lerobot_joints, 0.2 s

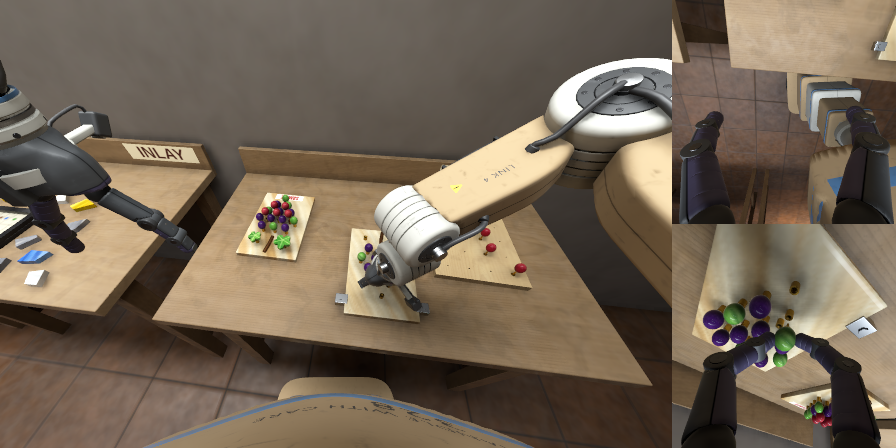R joints 103 2 -116 118 -70 -22 85, 365 -99 71, 38 1 -92, -46 87 -18, 17, tips 0 -16 146, 0 18 147. L joints 155 40 -116 127 -76 48 -97, 274 272 320, 0 0 -100, 0 -100 0, 126, tips 0 75 146, 0 -74 147. Torso joints 540. Base. Camera 97 1 557, 67 0 -75, -1 -100 0
{"right_j1.pos": 103.2, "right_j2.pos": 1.8, "right_j3.pos": -116.4, "right_j4.pos": 117.8, "right_j5.pos": -69.8, "right_j6.pos": -21.7, "right_j7.pos": 84.9, "right_grip.pos": 14, "right_thumb_x.pos": 0.0, "right_thumb_y.pos": -15.9, "right_thumb_z.pos": 145.9, "right_index_x.pos": 0.0, "right_index_y.pos": 17.9, "right_index_z.pos": 146.6, "left_j1.pos": 154.8, "left_j2.pos": 39.8, "left_j3.pos": -115.6, "left_j4.pos": 127.5, "left_j5.pos": -76.2, "left_j6.pos": 48.4, "left_j7.pos": -97.5, "left_grip.pos": 100, "left_thumb_x.pos": 0.0, "left_thumb_y.pos": 74.6, "left_thumb_z.pos": 146.0, "left_index_x.pos": 0.0, "left_index_y.pos": -74.0, "left_index_z.pos": 146.6, "t1.pos": 539.9, "forward.pos": 0.0, "left.pos": 0.0, "turn_left.pos": 0.0}

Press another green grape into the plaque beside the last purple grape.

{"right_j1.pos": 102.4, "right_j2.pos": 3.2, "right_j3.pos": -116.6, "right_j4.pos": 117.8, "right_j5.pos": -68.6, "right_j6.pos": -22.4, "right_j7.pos": 83.4, "right_grip.pos": 1, "right_thumb_x.pos": 0.0, "right_thumb_y.pos": 6.1, "right_thumb_z.pos": 134.9, "right_index_x.pos": 0.0, "right_index_y.pos": -15.1, "right_index_z.pos": 128.6, "left_j1.pos": 154.8, "left_j2.pos": 39.7, "left_j3.pos": -115.6, "left_j4.pos": 127.4, "left_j5.pos": -76.2, "left_j6.pos": 48.4, "left_j7.pos": -97.5, "left_grip.pos": 100, "left_thumb_x.pos": 0.0, "left_thumb_y.pos": 74.6, "left_thumb_z.pos": 146.0, "left_index_x.pos": 0.0, "left_index_y.pos": -74.0, "left_index_z.pos": 146.6, "t1.pos": 539.9, "forward.pos": 0.0, "left.pos": 0.2, "turn_left.pos": 0.0}
